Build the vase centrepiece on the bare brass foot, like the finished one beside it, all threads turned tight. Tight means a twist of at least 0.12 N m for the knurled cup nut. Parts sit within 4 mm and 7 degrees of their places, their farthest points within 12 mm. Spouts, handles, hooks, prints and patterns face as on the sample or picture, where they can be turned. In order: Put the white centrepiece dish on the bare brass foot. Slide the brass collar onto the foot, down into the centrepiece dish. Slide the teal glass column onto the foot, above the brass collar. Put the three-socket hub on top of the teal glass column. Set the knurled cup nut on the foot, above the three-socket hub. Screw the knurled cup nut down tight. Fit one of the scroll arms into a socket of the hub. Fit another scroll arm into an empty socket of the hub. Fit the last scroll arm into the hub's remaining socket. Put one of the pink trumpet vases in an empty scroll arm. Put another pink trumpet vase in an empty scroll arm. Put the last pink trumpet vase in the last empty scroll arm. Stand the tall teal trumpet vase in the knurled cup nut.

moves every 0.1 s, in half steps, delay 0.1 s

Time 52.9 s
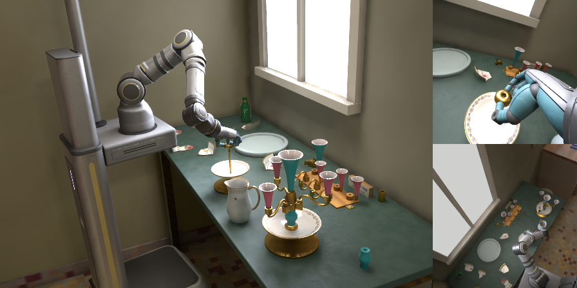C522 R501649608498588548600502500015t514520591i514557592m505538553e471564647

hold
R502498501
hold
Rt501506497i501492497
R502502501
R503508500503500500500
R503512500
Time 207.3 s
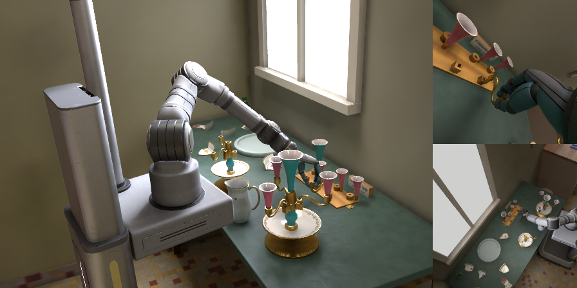C522 R566668567513596473597482483008t511528605i519547605m502552608e476576567

hold
hold
R500480497498500503500
R497462498494498508500
R488454496487492525500
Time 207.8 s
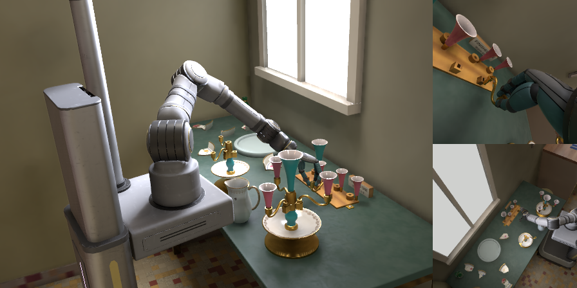C522 R566667567512595473597483483007t512531605i519547605m502553608e476575567

R478462499478486544500
R469480505476478560500
R462496512478472568500
R455506517484466570500
R452510522489462569500
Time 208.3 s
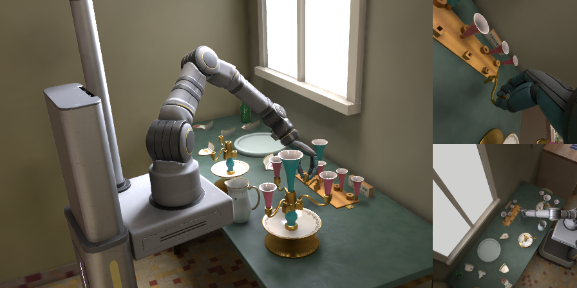C522 R560661567487590459599512495007t512531605i519547605m502553608e487563557

R450510525498458568500
R449508530505454565500
R446502533513452564500
R447496536518450560500
R449490537526448556500
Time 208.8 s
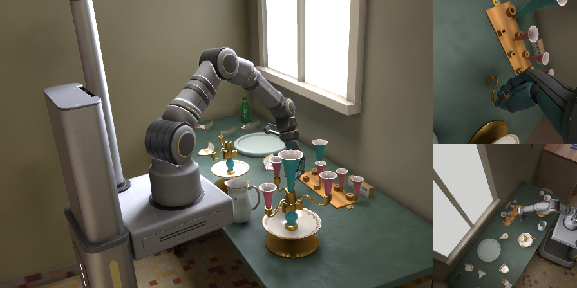C522 R548662572460575448578558524007t512531605i519547605m502553608e499562549

R452484539530446551500
R453480540536446546500
R455476541542444541500
R459470539547444534500
R460466538550444529500
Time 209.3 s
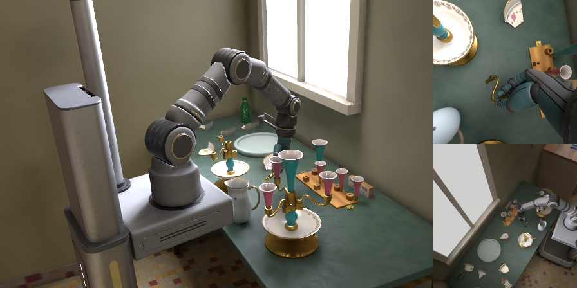C522 R538659580455571446540571558007t512531605i519547605m502553608e507562541

R463462537552446523500
R466460537556448518500
R469458536559448511500
R470456535562450506500
R474454533563452501500
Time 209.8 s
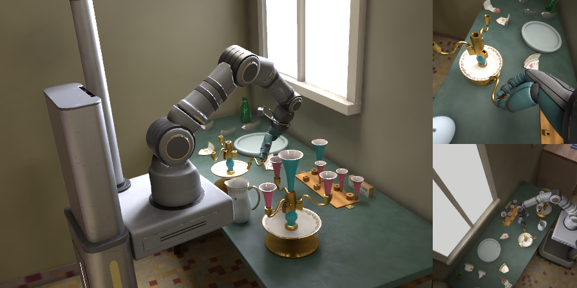C522 R529651590462583460493541591007t512531605i519547605m502553608e511560532

R475452531564452497500
R477454528564454490500
R478456526565458485500
R482462524563462484500
R484470523560466482500
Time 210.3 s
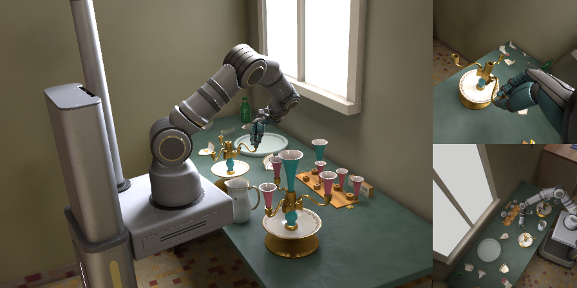C522 R524641598475596492460497592007t512531605i519547605m502553608e514558520

R488488516549472484500
R493506510534482488500
R496512505519490494500
hold
hold
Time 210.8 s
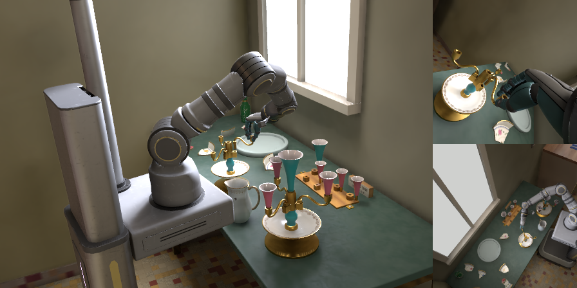C522 R521639602484597521442474577007t512531605i519547605m502553608e519562512

hold
hold
R503504500498494503500
R503508500496490505500
R503512500496490505500
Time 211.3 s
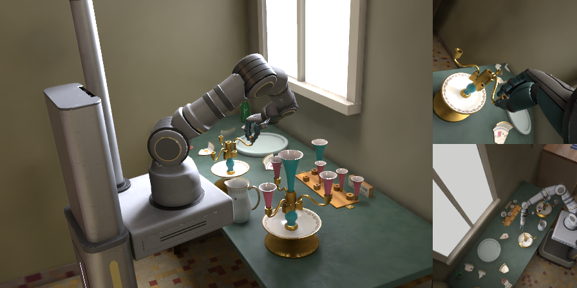C522 R521640603483596521441473576007t512531605i519547605m502553608e519563512

R501512498
R501512498
R501512498
hold
R501504498
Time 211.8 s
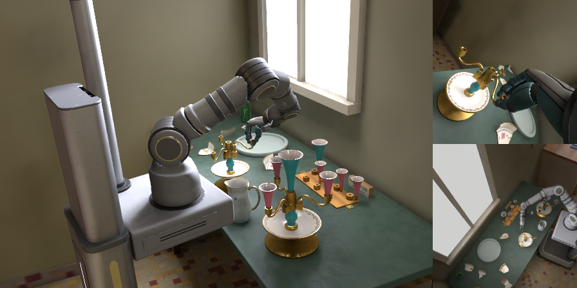C522 R521643602481596519439473574007t512531605i519547605m502553608e521566514

hold
hold
hold
R500504500500498497500
R499508502499498494500
R497512500500498493500
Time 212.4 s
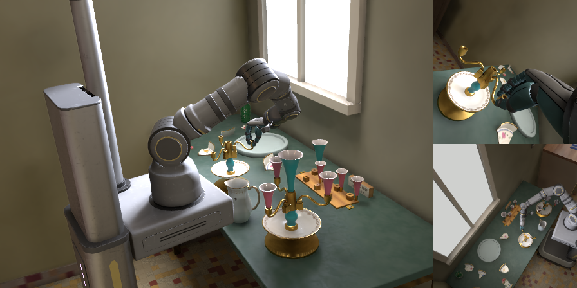C522 R522643602481596519439473574007t512531605i519547605m502553608e521566514

R497512500500498493500
R498510499
hold
hold
hold
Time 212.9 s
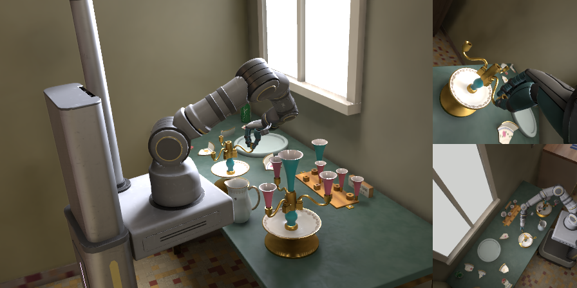C522 R521646603485597518436476573007t512531605i519547605m502553608e521566515

Rt499500500m500496499
Rt499500500i500499500m500499500
Rt500499500i500501500m500501500
Ri500502500m500502500
Rt500499500i500503500m500502500
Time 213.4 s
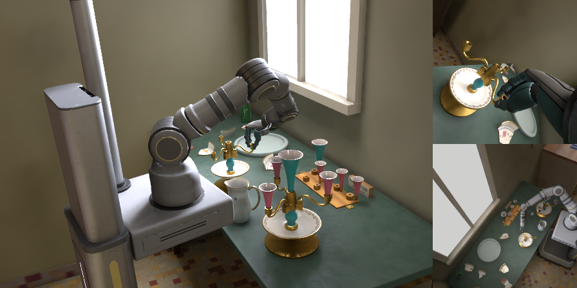C522 R521646603485597518436476573009t512529605i519548606m502554609e521566515

Rt500498500i500503500m500503500
Rt500495500i500506500m500504499
Rt501490500i500510500m501507498
Rt501490500i501510500m502506498
Rt501493499m503504498
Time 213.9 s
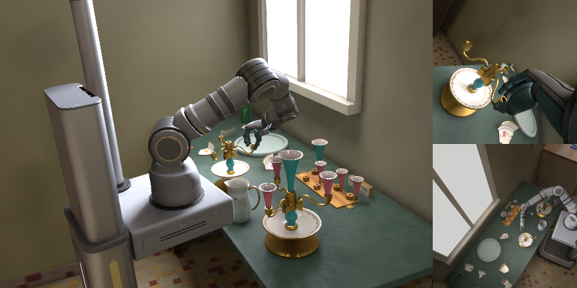C522 R521646603485597518436476573023t512523605i519556606m502560607e521566515

Rm502501499
hold
Rt500499500m501499499
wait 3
R500482500t500495500i500505500m500506500
R500462500500502500500t500492500i500508500m500508500
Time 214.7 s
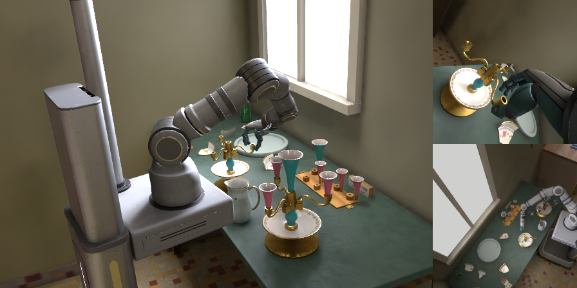C522 R521646603485597518436476573031t513517604i520561606m506561605e521566515

R502440497498510499500t500493500
R509426491496522499500
R522420476494542501500
R540422462492560501500
R559444446492570501500
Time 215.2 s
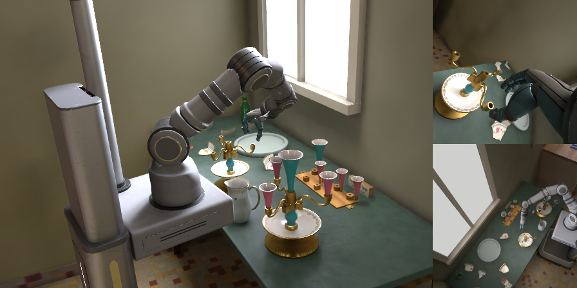C522 R523634601487598518445478581046t512510604i520569606m506569605e515557511

R571470440490574503500
R580498442490576503500
R588516448489576505500
R592530458491576506500
R596540471491576506500
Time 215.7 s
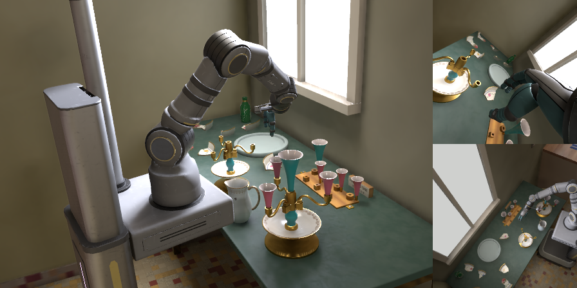C522 R536627591494598516491483598047t512510604i520569606m506569605e503546503

R597552486492578507500
R598558502492578507500
R599566517494576508500
R598572532496576509500
R594578541496576509500
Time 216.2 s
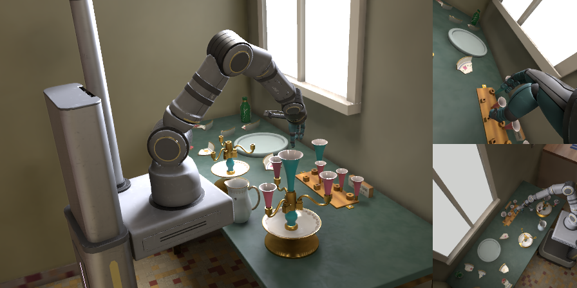C522 R559639587497599512552491585047t512510604i520569606m506569605e506548512

R589578548497576508500
R578574549497574508500
R565566547498568506500
R542548538500556503500
R523532526500540500500
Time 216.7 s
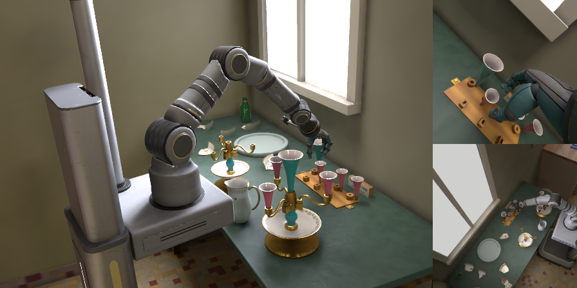C522 R577656596494599513590500543047t512510604i520569606m506569605e504562544

R509516514500524500500
R504508505
hold
hold
hold
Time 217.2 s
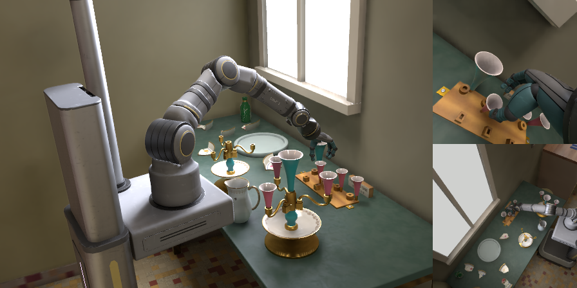C522 R580660599496599514597500526047t512510604i520569606m506569605e499571556

hold
R498512499
R498526499
R501536498
R501540498
R500534500
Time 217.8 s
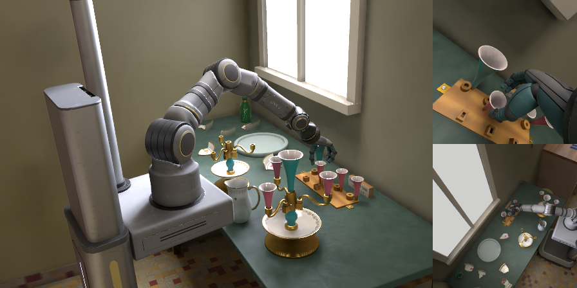C522 R580665599496599513597500526047t512510604i520569606m506569605e500572556

R501526498
R500514500
hold
hold
hold
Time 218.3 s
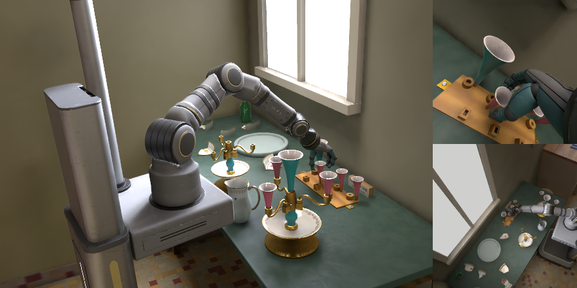C522 R580669599496599513597500526047t512510604i520569606m506569605e501575556

Rt500504500i500497500m500497500
Rt500506500i500495500m500495500
hold
Rt500505500i500495500m500495500
Rt500504500i500495500m500495500
Rt500504500i500494500m500495500
Rt500504500i500494500m500495500
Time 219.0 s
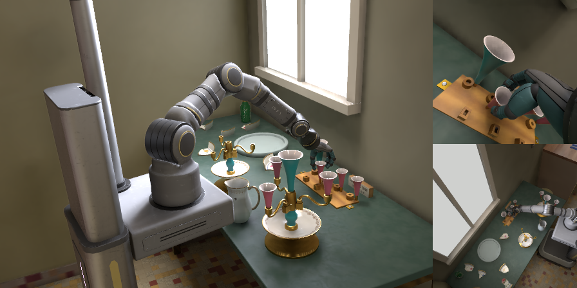C522 R580669599496599513597500526033t513517605i520562606m506562605e501575556

Rt500504500i500494500m500495500
Rt500504500i500494500m500495500
Rt500505500i500494500m500495500
Rt500500499i500498500m500495500
Ri500500499m500495500
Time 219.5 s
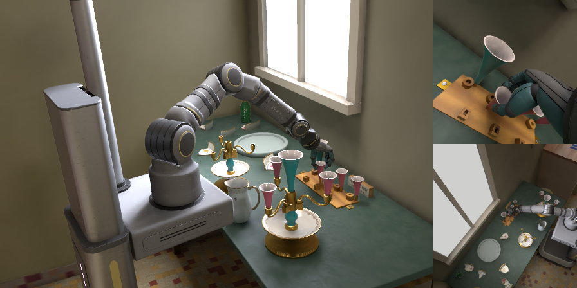C522 R580669599496599513597500526021t513521605i520555606m506555605e501575556

Rt500505499i500496499m500499499
Rt501510499i500495499m500499499
R501496498
R501482498i499495499m500498499
R501468498t501508498m499497498
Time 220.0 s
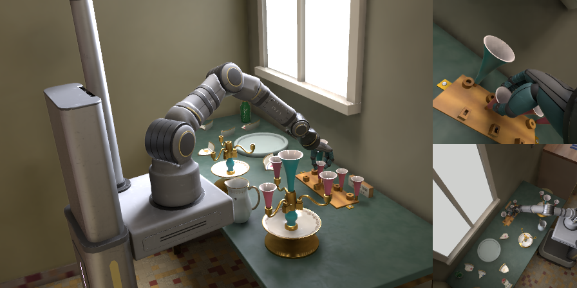C522 R580669599496599513597500526019t513522604i521553606m506554605e501575556

R498456499i499494498
R498456499500498500500i499494498m500496499
R500468500t501508498
hold
Rt501509498
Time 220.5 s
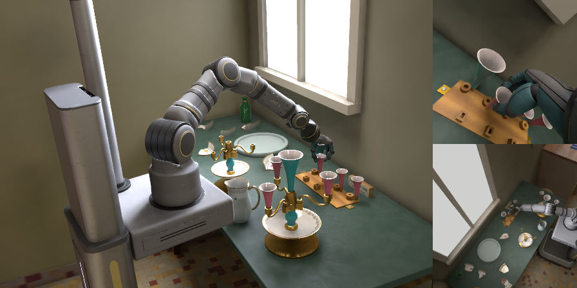C522 R580662599496599513596500526018t513522604i520553605m506553605e499571555

hold
hold
Rm499496498
Rt501510498i499494498e505496494
Re511492485
Re516490482
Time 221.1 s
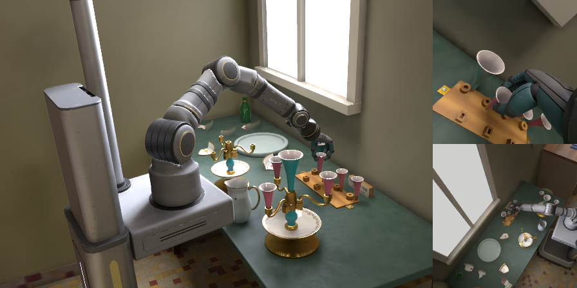C522 R580661599496599513596500527018t513522604i520553605m505553605e499571555

Re514490481
R500496497e513490482
R494482495e502480484
R484462491e486464485
R459440485500500497500e460438483
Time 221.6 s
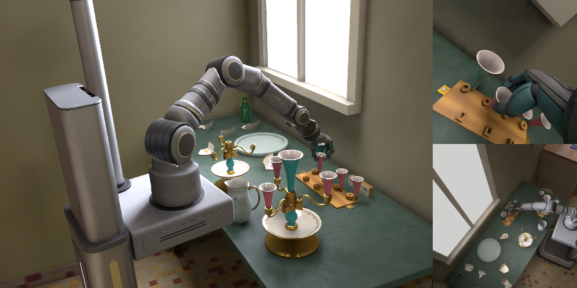C522 R580660599496599513596500527018t513523604i521553605m505553605e502568551

R432426478
R407422472
R392424468498502499500
R384430470
R379436476497500500500
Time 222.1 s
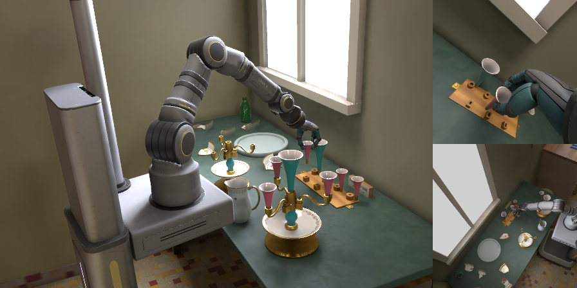C522 R565646594498599513596498527018t513523604i521553605m505553605e488552547

R375440485497500500500
R372444496
R373446509
R375448523498502499500
R377452539
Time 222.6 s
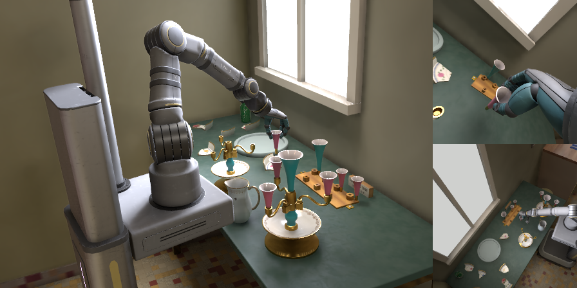C522 R538633592499599512596498527018t512523604i521553605m505553605e462542539

R381454555497500498500
R387458571
R396464582
R406472595498500499500i498493498e456530520
R414480605
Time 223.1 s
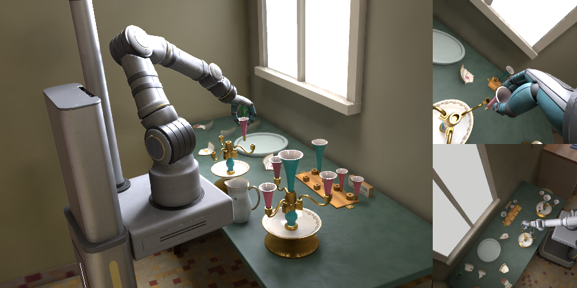C522 R515624602500599510596497526018t513523604i521553605m505553605e442544536

R424494608498500499500
R432510604498500499500
R451528581
R471538553
R490530525
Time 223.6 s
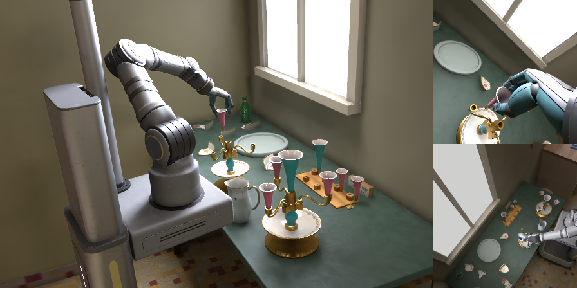C522 R496623626502600508596496526018t513523604i520553605m505553605e436554546

hold
R502504501500500500500
hold
hold
R503504500502500501500
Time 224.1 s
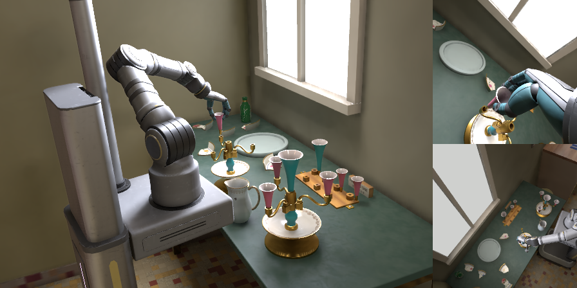C522 R494627629502600508596496526018t513523604i520553605m505553605e435558549

R504510498
R504514498
R504514498
R503514500
R503516500
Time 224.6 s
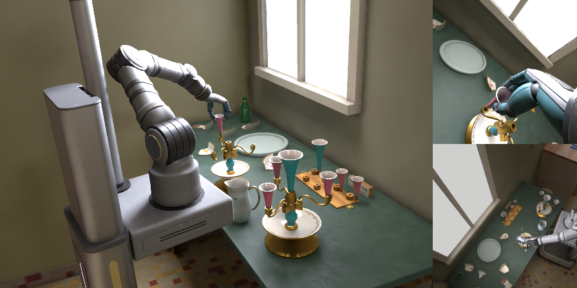C522 R494630629501600509597496526018t512523604i520553605m505553605e435558549

R502516501
R500516500
R500510500
hold
hold
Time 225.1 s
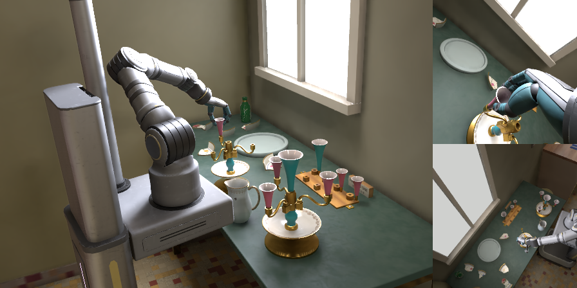C522 R494633629501600509597496526018t512523604i520553605m505553605e435560550

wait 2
R503500500t500505499i500496499m500498499
Rt500501500i500499500m500499500
Rt500499500i500501500m500501500
Rt500499500i500502500m500502500
Rt500498500i500502500m500503500
Rt500497500i500503500m500503500
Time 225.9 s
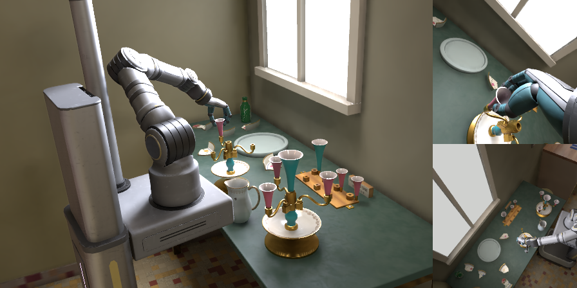C522 R494633629501600509597496526021t512521604i520554605m505555605e435560551

Rt501492500i500510500m500509500
Rt501489500i500513500m500512500
Rt501492500
Ri500506500
hold
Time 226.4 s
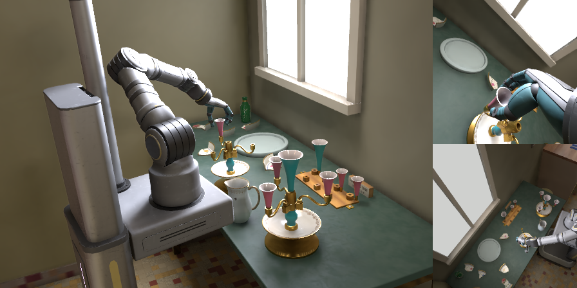C522 R494633629501600509597496526043t513511605i520566605m505566605e435560551

Rt500499500
hold
hold
R501488498
R501472498
R503452500
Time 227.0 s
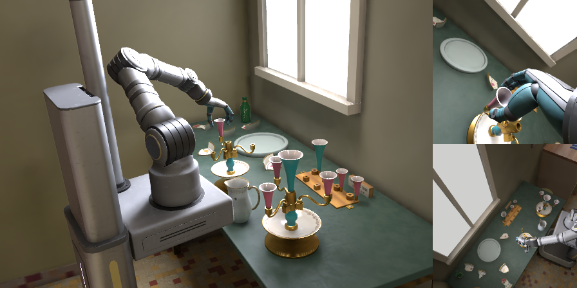C522 R494633629501600509597496526046t513509604i520569605m505568605e435560550

R503440500
R521446491500506503500
R554462477502512501500
R587484459502518501500
R609502448502518501500
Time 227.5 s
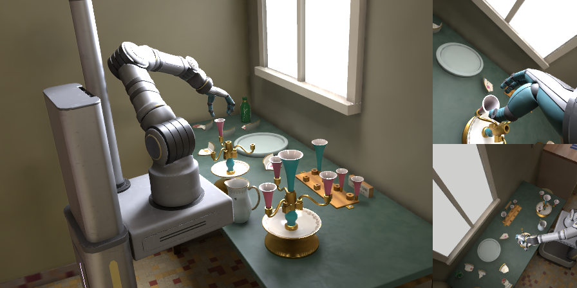C522 R497623628501600509597497523046t513509604i520569605m505568605e438555548

R620514441502518501500
R624522439502518501500
R624526439502516501500
R624528439502516501500
R621530439502514501500
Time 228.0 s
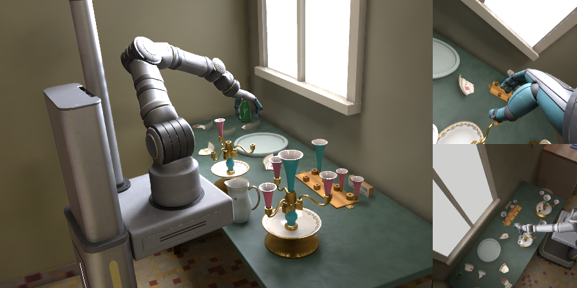C522 R522625617501599510599498510046t513509604i520569605m505568605e447553551

R621532439502514501500
R620536441502514501500
R620538441502514501500
R620540441502514501500
R618542440502514501500
